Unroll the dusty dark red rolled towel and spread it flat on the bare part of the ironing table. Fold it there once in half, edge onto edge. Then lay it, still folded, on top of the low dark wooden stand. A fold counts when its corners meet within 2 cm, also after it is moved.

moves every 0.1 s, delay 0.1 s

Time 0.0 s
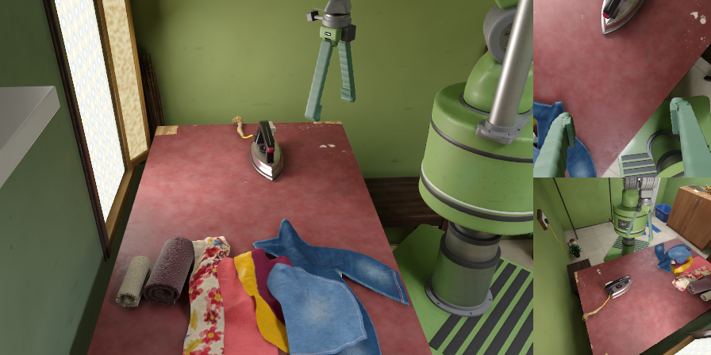C533 R544647557500600500567500574140e602489541

hold
R500502500
R500508500e500508500
R500516500e501516500
R500522500e499521500
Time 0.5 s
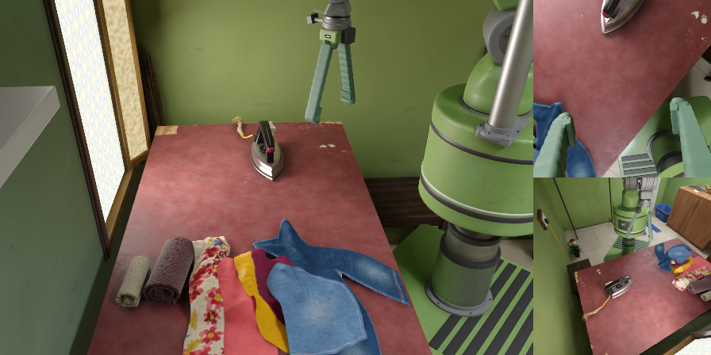C533 R544650557500600500567500574140e602492541

R500526500e496522501
R500524500e497522501
R500520500e501520500
R500519500e501520500
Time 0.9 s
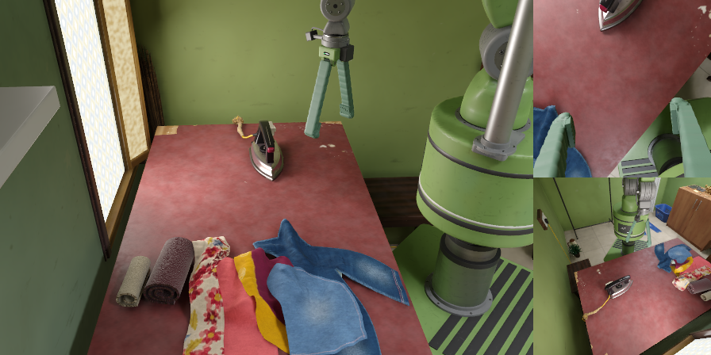C533 R544660557500600500567500574140e601500541

R500520500e500520500
R500520500e500520500
R500519500e501520500
R500518500e502520499
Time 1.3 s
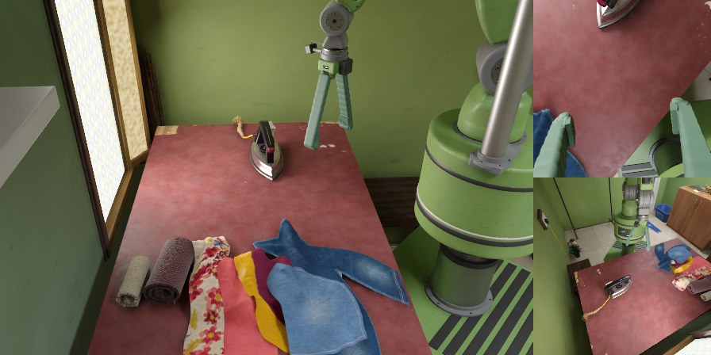C533 R544669557500600500567500574140e601508541

R500514500e505519498
R500508500e505511499
hold
hold
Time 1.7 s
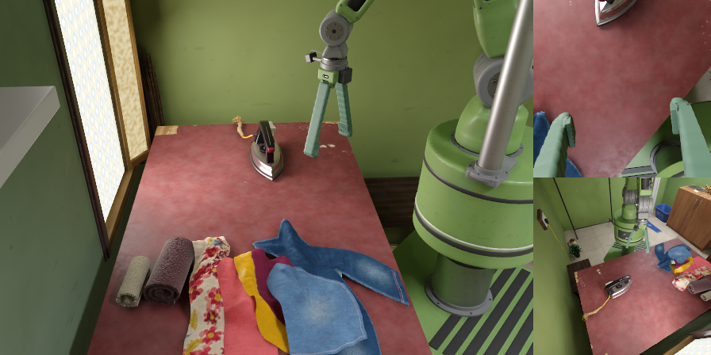C533 R544673557500600500567500574140e603516541

hold
hold
R496501497500501500500
R490501492499503500500
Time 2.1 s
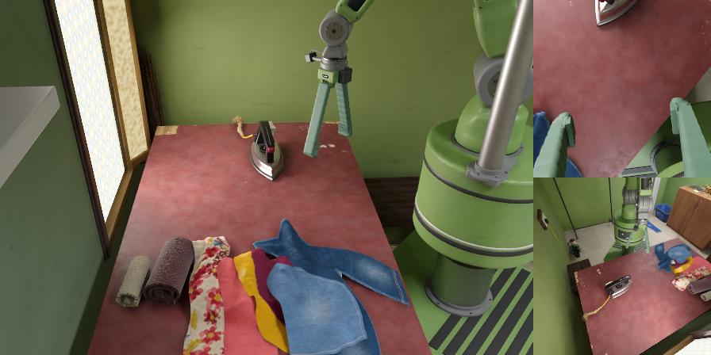C533 R543674557500600500568500574140e602516541

R481502485498505499500
R472503479497507499500
R465503474496509499500
R462503471496511499500
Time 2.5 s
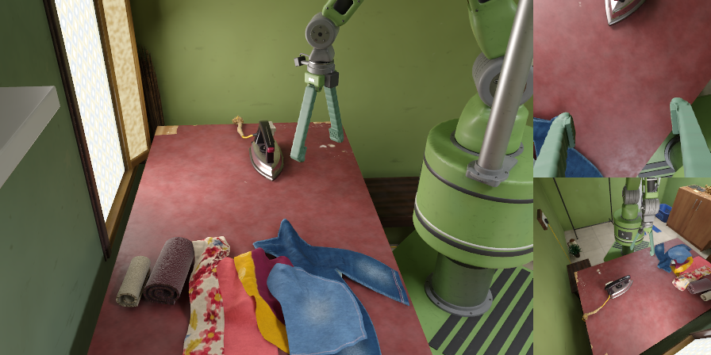C533 R532674548502600496575501566140e594520539

R460504469496511499500
R458505468495511499500
R458504469495511499500
R460503470495511500500
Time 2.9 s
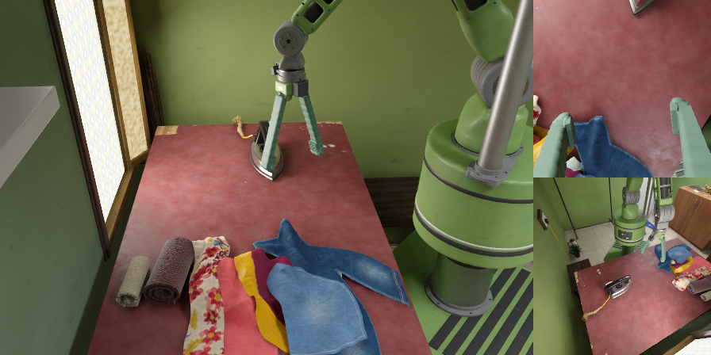C533 R514676535504599490585502553140e580527536

R459503468495512500500
R458504468495512500500
R458504469495511500500
R460504470495511500500
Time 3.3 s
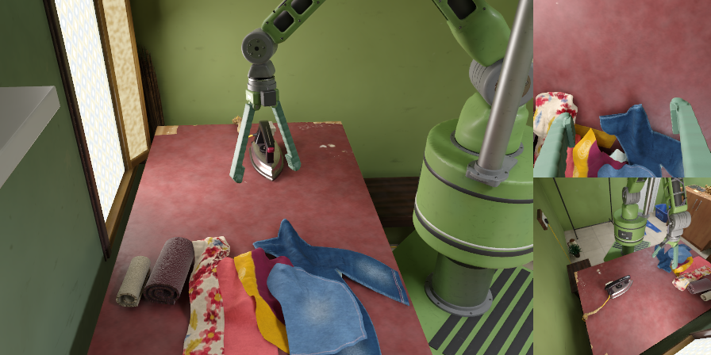C533 R498678522504599485592502538140e572534533

R459504470495511500500
R457504468495511500500
R458503468495512500500
R460503470495512500500
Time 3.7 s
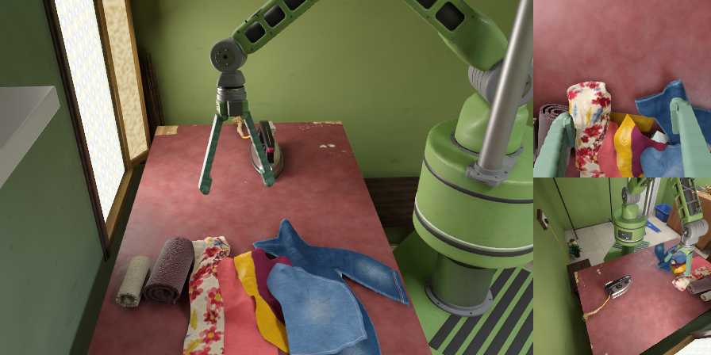C533 R478679507503597477598502520140e558548528

R459504470495511500500
R457504469495511500500
R457504468495512500500
R460503470495511500500
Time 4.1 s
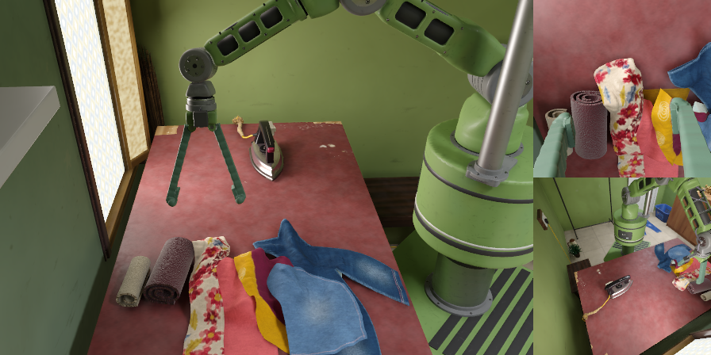C533 R460681493500596471600500503140e548564524

R463503474496510501500
R468503477496509501500
R477502483497506501500
R485502490498504501500
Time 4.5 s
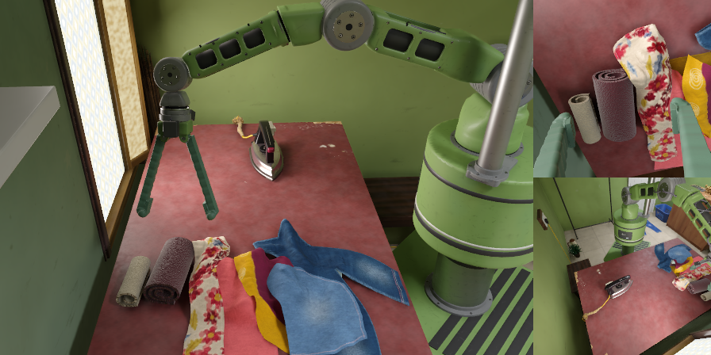C533 R446682483498594467600499491140e542580520

hold
R498499499
hold
hold
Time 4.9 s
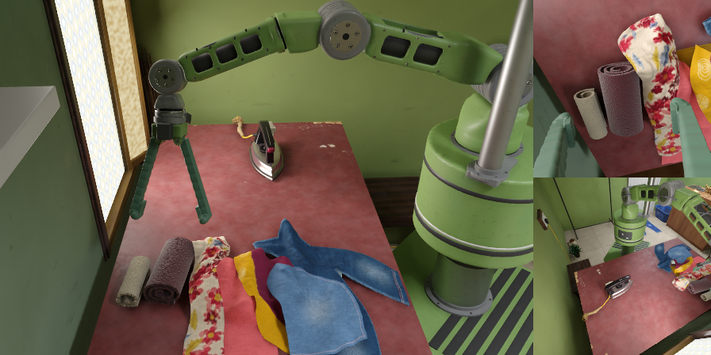C533 R445682482496594466599500489140e541581520

R500503499500500500460
R500505498500500500460
R499509496500500500460
R499513494500500500460
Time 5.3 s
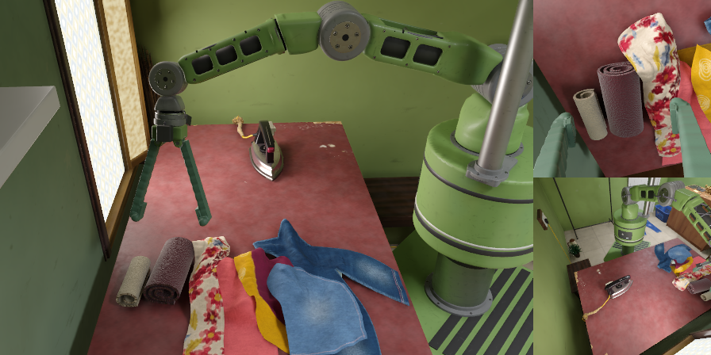C533 R445684482496594466599500489136e541582520

R500517492500500500460
R500519491
R500520492
R499520492
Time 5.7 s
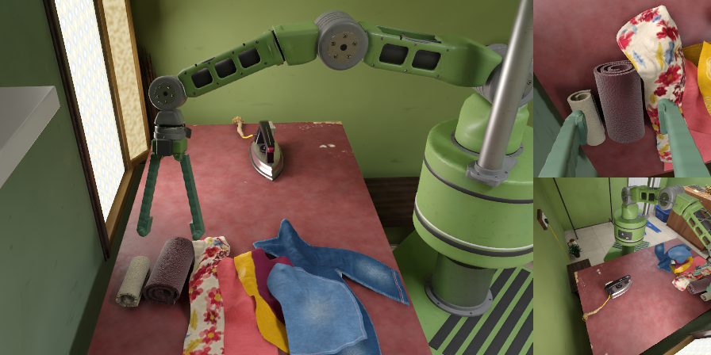C533 R445692478497594466599500489097e539588517

R498520492
R499521491
R499521492499500501500
R499519492
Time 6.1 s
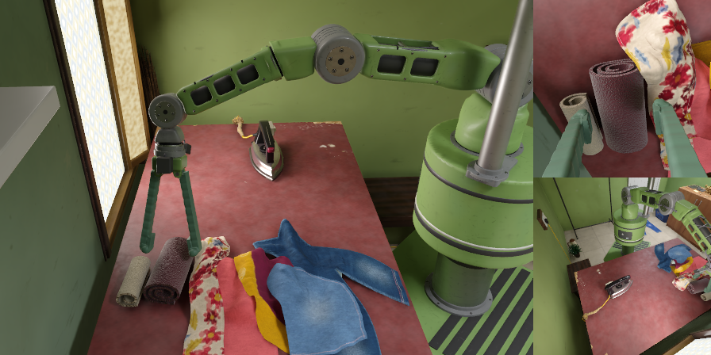C533 R444701474496594466599500489092e538595516

R499518493500501501500
R499518493
R499517494500500501500
R499514496
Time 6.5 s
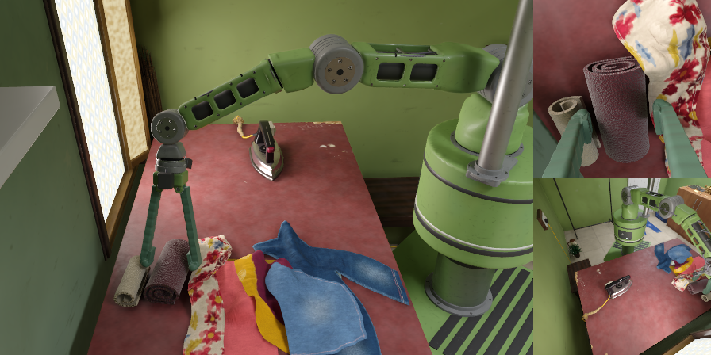C533 R444708472495594466599500488092e538599514

R499509497
R500506498
hold
hold
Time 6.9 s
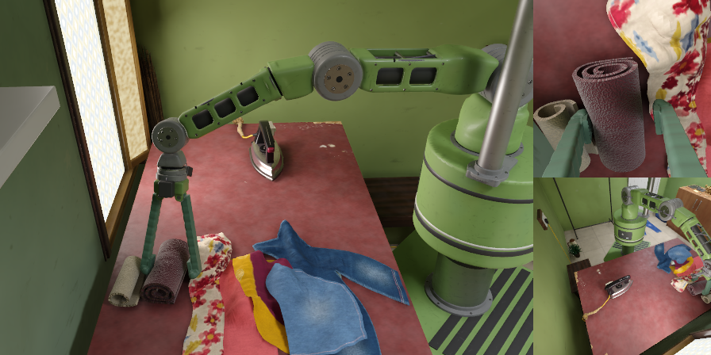C533 R444712470495594466599501488092e538603513

hold
R500500500500500501460
R500500500500500500460
R500500500500500500460
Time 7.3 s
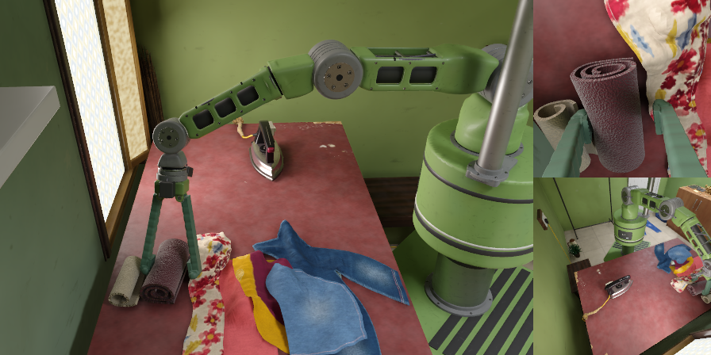C533 R444712470494594466599502488092e538602513

hold
R500500500500500500460
R500500500500500500460
R500500500500500500461
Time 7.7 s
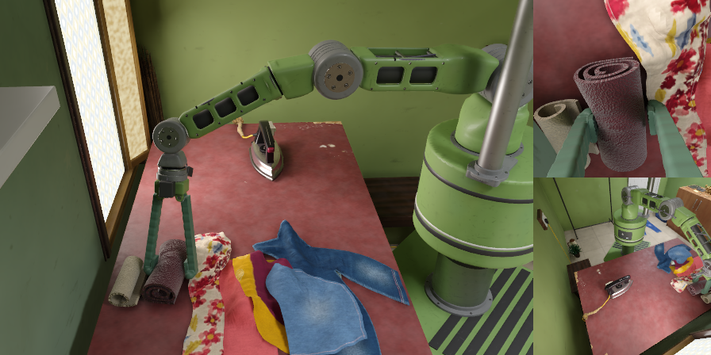C533 R443712470494594466599502488066e538602513

hold
hold
hold
hold
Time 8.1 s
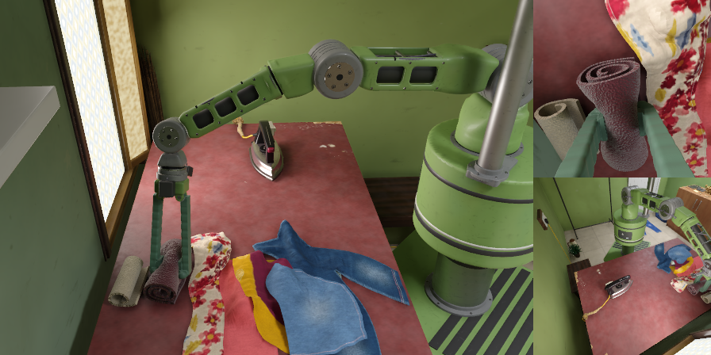C533 R443712470494594466599502488037e538601513

hold
hold
R500502500500500500497
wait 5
R501499500
R501495501
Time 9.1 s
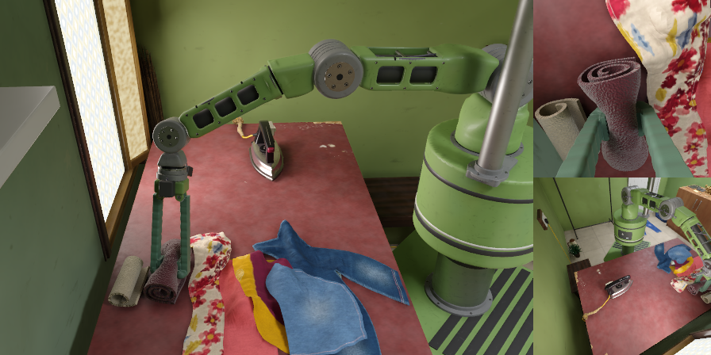C533 R443712470494594466599502488037e538601513

R501488501
R501482502
R500476502
R501474504
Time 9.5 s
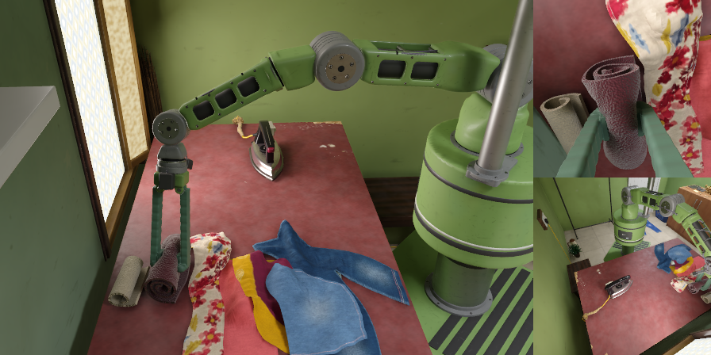C533 R444706471494594466599502488036e538597514

R502473509
R505473514500500499500
R508474521
R510477525
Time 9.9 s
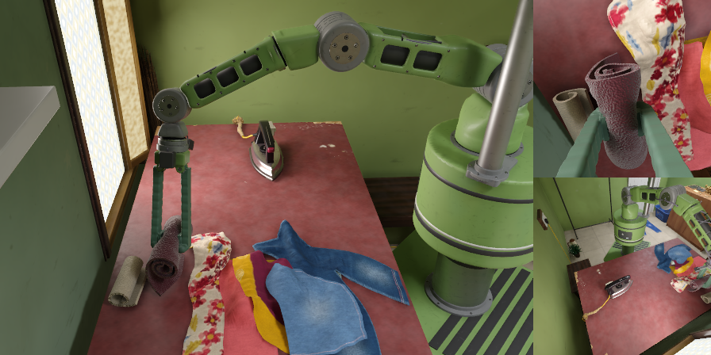C533 R446693477494594465599502488036e541583517

R510480526
R509483524
R507488517
R505492511
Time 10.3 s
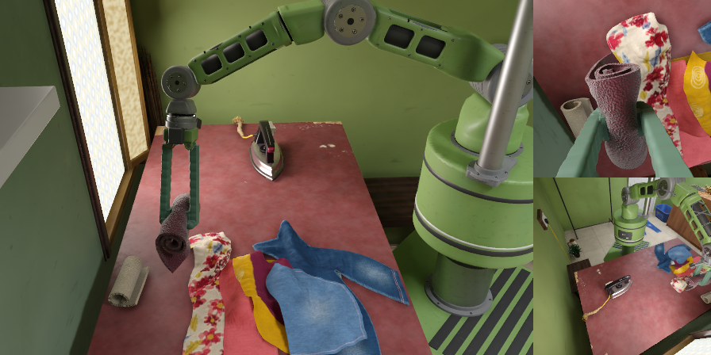C533 R450685487494594465599502488036e544573523

hold
hold
hold
hold
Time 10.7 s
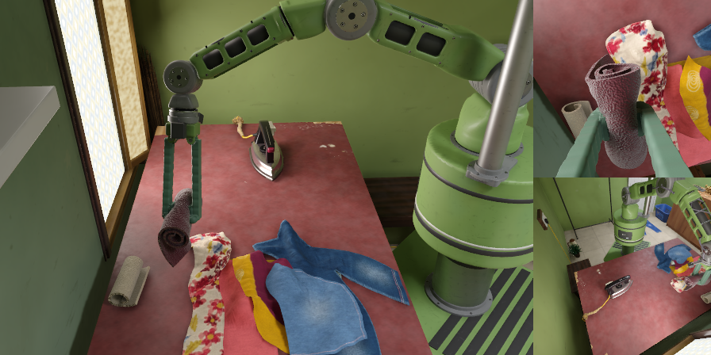C533 R450685488495594465599501488036e544572523

hold
R500500500
hold
hold
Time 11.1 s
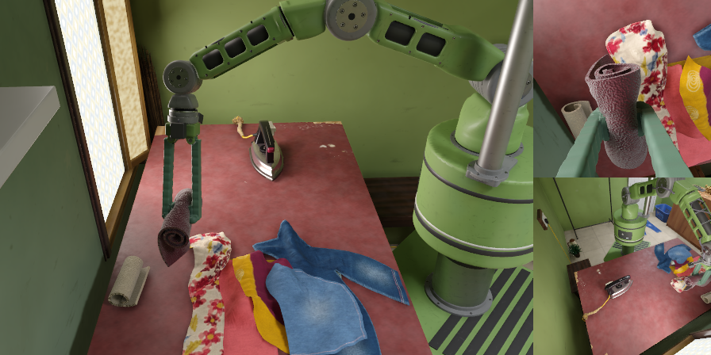C533 R450685488495594466599501488036e544572523

hold
hold
hold
hold
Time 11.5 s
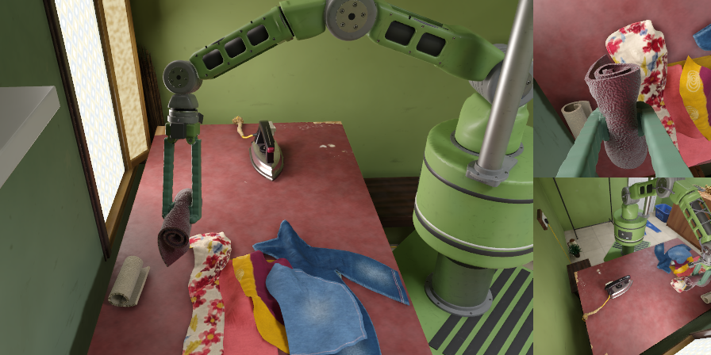C533 R450685488495594466599501488036e544572523

hold
hold
hold
hold
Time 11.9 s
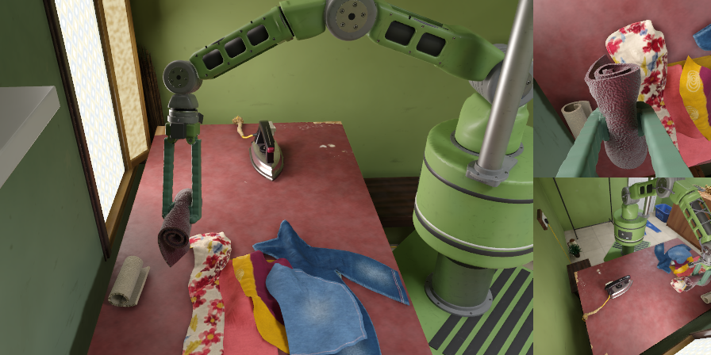C533 R450685488495594466599501488036e544572523

hold
hold
hold
hold
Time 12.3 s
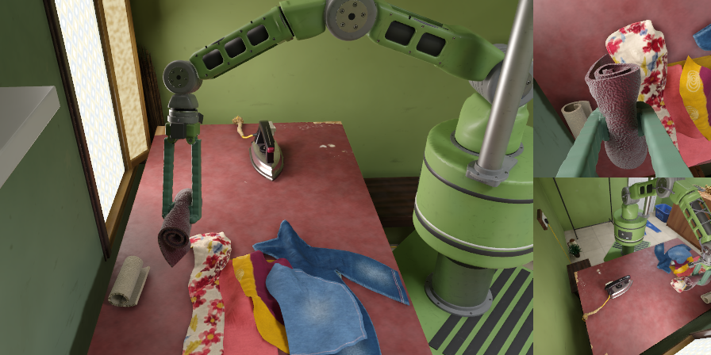C533 R450685488495594466599501488036e544572523

hold
hold
hold
hold
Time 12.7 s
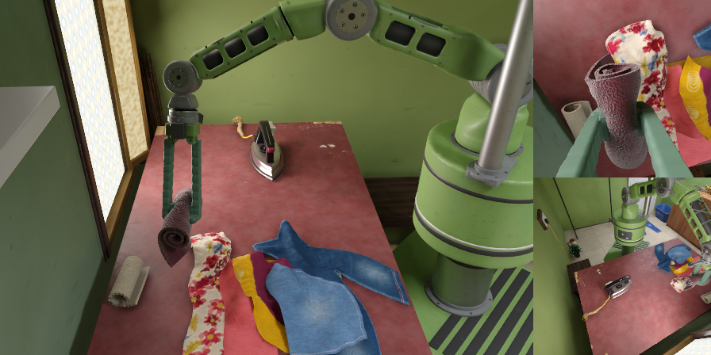C533 R450685488495594466599501488036e544572523

hold
hold
hold
hold
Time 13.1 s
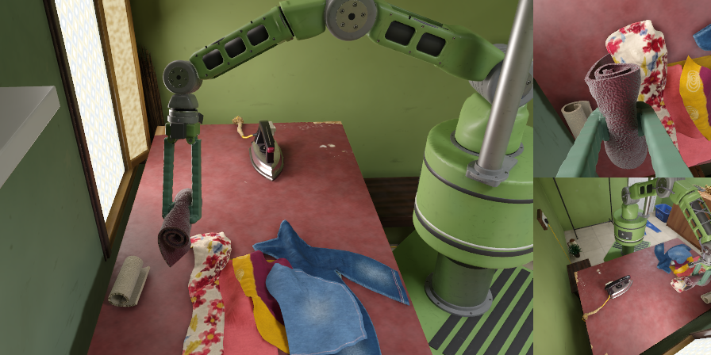C533 R450685488495594466599501488036e544572523

hold
hold
hold
hold
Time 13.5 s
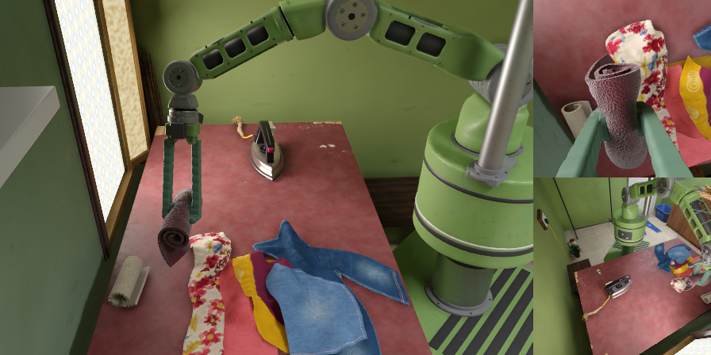C533 R450685488495594466599501488036e544572523

hold
hold
hold
hold
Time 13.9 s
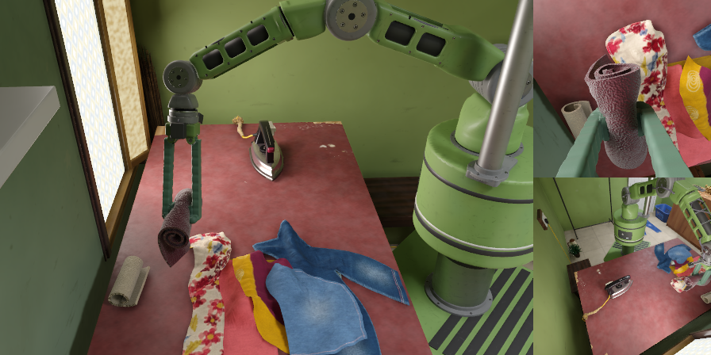C533 R450685488495594466599501488036e544572523

hold
hold
R504500505
R510500511500499501500
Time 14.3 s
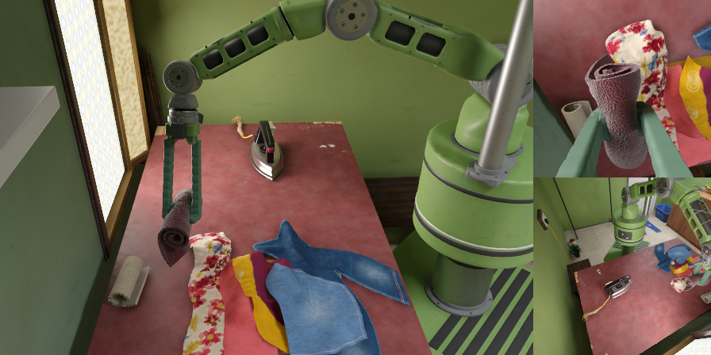C533 R451685489495594466599501488036e544571523

R519500519500498500500
R526500526500497500500
R531501532500496499500
R534501535500496499500
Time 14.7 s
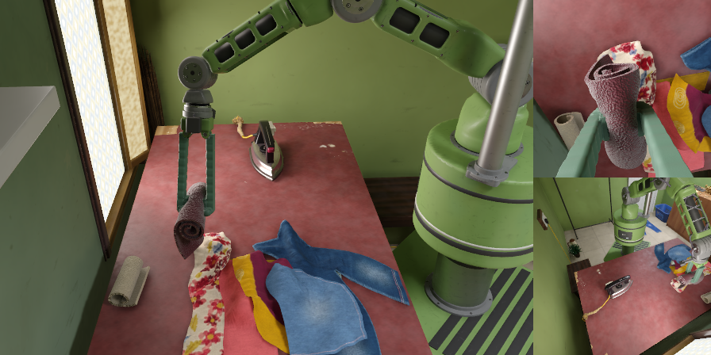C533 R459685497495594465600502492036e548564527

R536501536501496499500
R537501537501496499500
R538501538501496499500
R538502538501495498500
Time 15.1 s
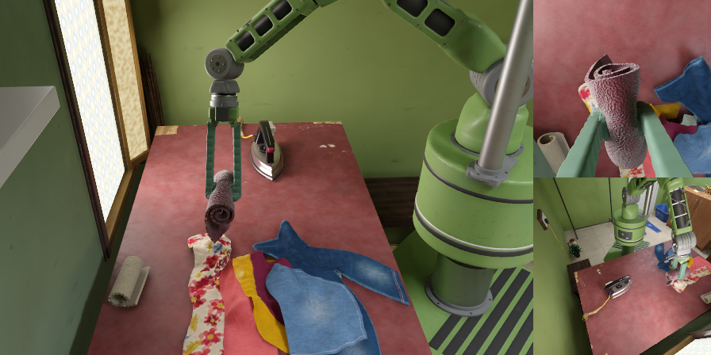C533 R475686513497594465600502497036e555553535

R537502538501495498500
R536503537501496498500
R532504536501497499500
R526506534501497499500
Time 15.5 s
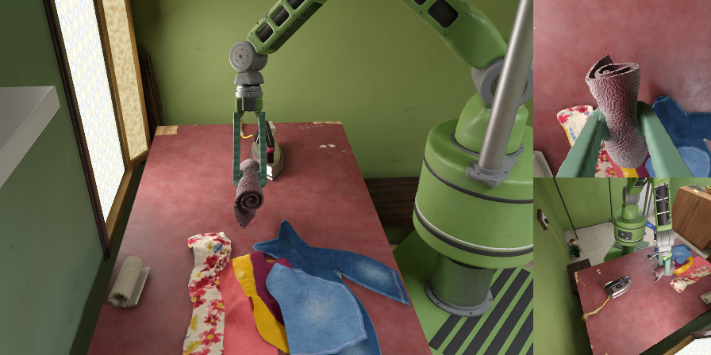C533 R493687532500594465600501503036e563544546

R521511533
R516514532
R510516528
R503518521
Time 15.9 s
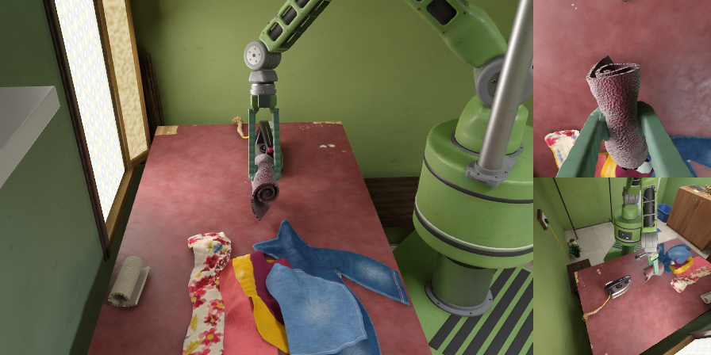C533 R500693546501594465600500505036e563546554

R494520513
R487521507
R482522502
R480522499
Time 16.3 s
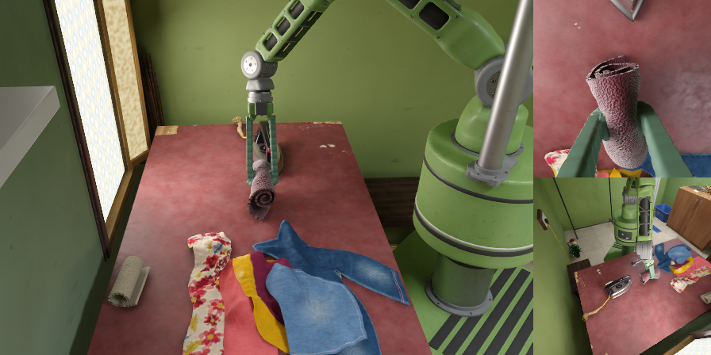C533 R497701549502594466600500505036e559552557

R481519499
R483516499500500501500
R485513499
R487511499
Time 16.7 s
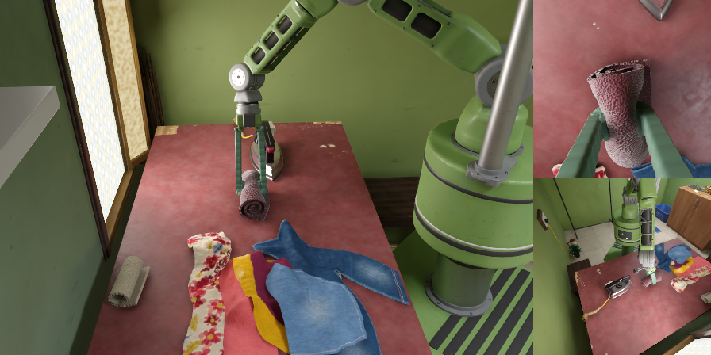C533 R488709549503594466600499505036e552564557

R491507499
R494504499
hold
hold
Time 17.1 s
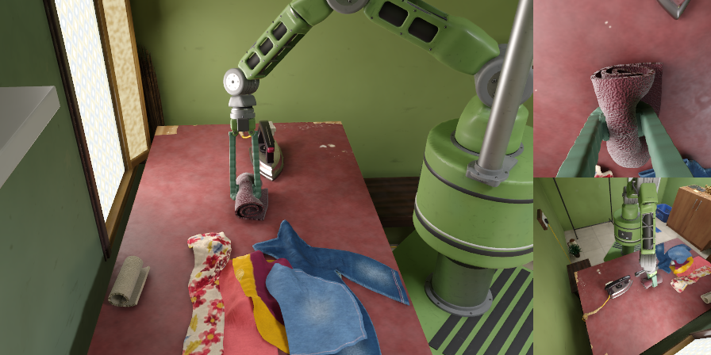C533 R485711549502594466600499505036e550567557

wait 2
R500501500500500500540
R500501500500500500540
R500501500500500500540
R500501500500500501540
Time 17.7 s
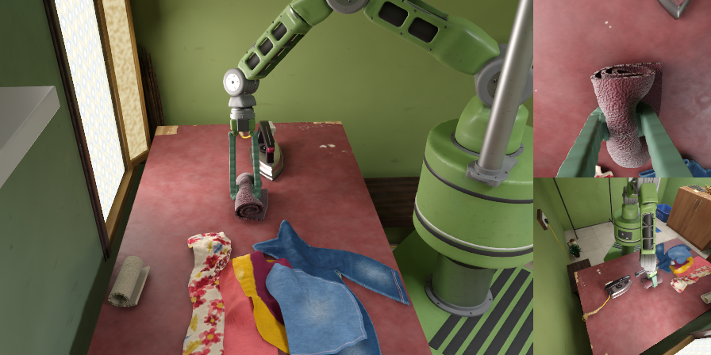C533 R485711549502594466600499505037e550567557

R500501500500500501540
R500500500500500500540
R499500500500500500540
R500500500500500500537
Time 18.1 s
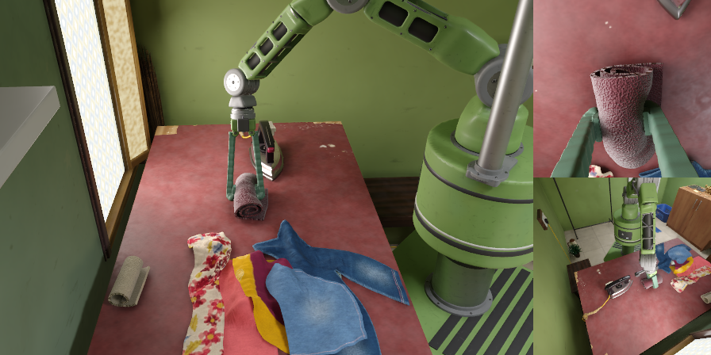C533 R485712549502594466600500505063e550567557

hold
hold
hold
hold
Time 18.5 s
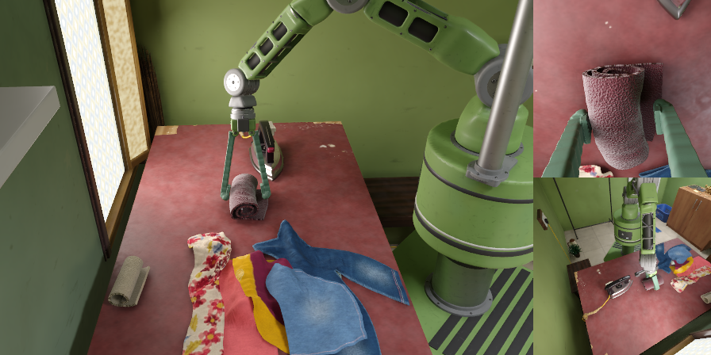C533 R485712549502594466600500505095e550567557

hold
hold
R499500500
R498499500501500500500
R496497499503500500500
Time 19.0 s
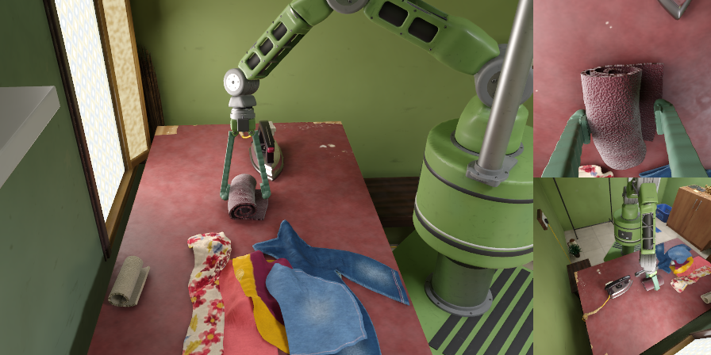C533 R485712549502594466600500505095e550567557

R491495498506500501500
R486494498508500501500
R482493498508500500500
R478493499508500500500
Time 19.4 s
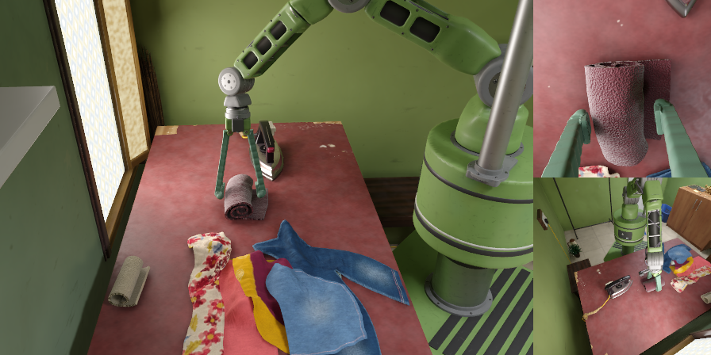C533 R480709548501597475600500505095e550565553

R476494498508500501500
R476496498507500501500
R475497498507500500500
R474498499507500501500
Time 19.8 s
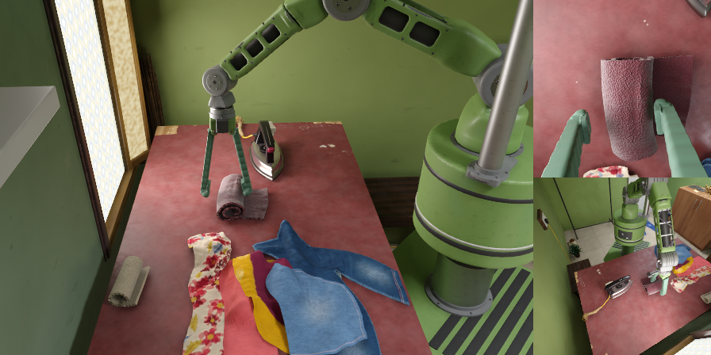C533 R469707547501599487600499505095e546570545

R475497498506500501500
R476494498505500501500
R480489499505500501500
R485482499505500501500
